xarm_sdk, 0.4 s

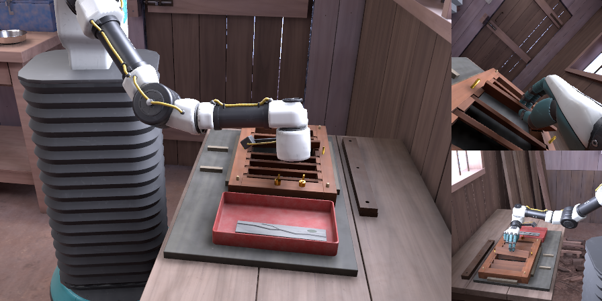R 504 -291 89, 17 60 -78, 10 78 62, 3, tips 15 35 124, 24 53 125, 7 53 126, -10 42 56, -22 41 51. Base. Camera 247 -1334 603, 9 88 -46, 100 -9 1
arm.set_servo_cartesian([504.5, -291.5, 88.9, 141.5, 4.3, 169.2])
arm.set_gripper_position(23)
arm.move_thumb(15.3, 35.4, 124.0)
arm.move_index(23.8, 53.4, 125.2)
arm.move_middle(6.5, 52.7, 125.6)
arm.move_ring(-10.0, 42.0, 56.3)
arm.move_little(-21.8, 41.5, 50.9)
base.move(0.0, 0.0, 0.0)

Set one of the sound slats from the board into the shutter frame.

arm.set_servo_cartesian([499.1, -289.9, 86.8, 141.4, 3.7, 168.8])
arm.set_gripper_position(0)
arm.move_thumb(16.0, 46.7, 121.0)
arm.move_index(22.5, 48.0, 123.2)
arm.move_middle(6.0, 46.2, 122.6)
arm.move_ring(-10.5, 41.5, 57.0)
arm.move_little(-21.1, 40.6, 51.4)
